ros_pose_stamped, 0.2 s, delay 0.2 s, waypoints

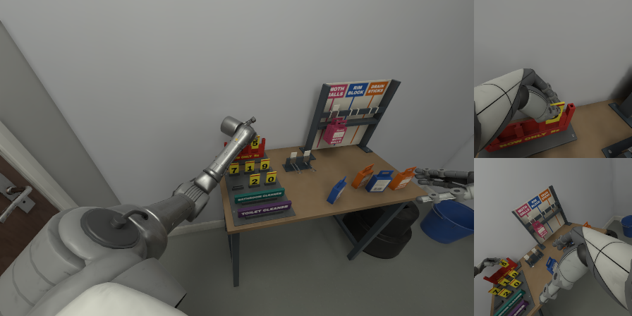R 661 -151 307, 2 86 -50, 99 -9 -10, 104, tips 9 -10 133, 25 112 135, 7 113 135, -11 113 131. L 831 444 144, 50 -40 -77, -67 -74 -6, 0, tips 17 -42 134, 25 -58 135, 6 -58 136, -11 -67 131. Base. Head 36 39. Camera 126 51 649, 63 46 -63, 59 -81 0
right_pose: {position: {x: 0.6613, y: -0.1506, z: 0.3066}, orientation: {x: -0.655, y: -0.567, z: -0.337, w: 0.368}}
right_gripper: {position: 0.1037}
right_thumb: {thumb_x: 0.0088, thumb_y: -0.0099, thumb_z: 0.1331}
right_index: {index_x: 0.0249, index_y: 0.1122, index_z: 0.1349}
right_middle: {middle_x: 0.0065, middle_y: 0.1127, middle_z: 0.1354}
right_ring: {ring_x: -0.0114, ring_y: 0.1131, ring_z: 0.1314}
left_pose: {position: {x: 0.8314, y: 0.4441, z: 0.1438}, orientation: {x: 0.872, y: -0.350, z: 0.328, w: 0.099}}
left_gripper: {position: 0.0000}
left_thumb: {thumb_x: 0.0172, thumb_y: -0.0421, thumb_z: 0.1338}
left_index: {index_x: 0.0246, index_y: -0.0584, index_z: 0.1351}
left_middle: {middle_x: 0.0061, middle_y: -0.0583, middle_z: 0.1357}
left_ring: {ring_x: -0.0114, ring_y: -0.0671, ring_z: 0.1314}
base: {forward: 0.0000, left: 0.0000, turn_left: 0.000}
head: {pan: 0.625, tilt: 0.673}

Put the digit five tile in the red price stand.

right_pose: {position: {x: 0.6614, y: -0.1508, z: 0.3064}, orientation: {x: -0.655, y: -0.567, z: -0.338, w: 0.368}}
left_pose: {position: {x: 0.8314, y: 0.4444, z: 0.1273}, orientation: {x: 0.871, y: -0.348, z: 0.332, w: 0.103}}
left_thumb: {thumb_x: 0.0186, thumb_y: -0.0581, thumb_z: 0.1283}
left_index: {index_x: 0.0229, index_y: -0.0506, index_z: 0.1318}
left_middle: {middle_x: 0.0058, middle_y: -0.0515, middle_z: 0.1325}
left_ring: {ring_x: -0.0110, ring_y: -0.0666, ring_z: 0.1314}
base: {forward: 0.0000, left: -0.0004, turn_left: 0.000}
